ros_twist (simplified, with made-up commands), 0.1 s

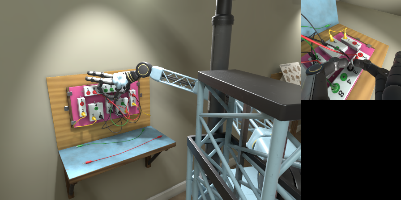R -469 748 1054, -85 22 -48, -52 -23 82, 11, tips 0 -19 158, 30 125 157, 0 16 160, -30 125 157. Base. Camera -369 -365 1342, 15 95 -29, 99 -16 -1

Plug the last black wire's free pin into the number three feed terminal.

twist: {linear: {x: 0.000, y: 0.000, z: 0.000}, angular: {x: 0.00, y: 0.00, z: 0.00}}
gripper: {position: 0.003}
thumb: {thumb_x: 0.000, thumb_y: 0.024, thumb_z: -0.003}
index: {index_x: 0.000, index_y: 0.000, index_z: 0.000}
middle: {middle_x: 0.000, middle_y: -0.023, middle_z: 0.000}
ring: {ring_x: 0.000, ring_y: 0.000, ring_z: 0.000}
cmd_vel: {linear: {x: 0.000, y: 0.000}, angular: {z: 0.00}}
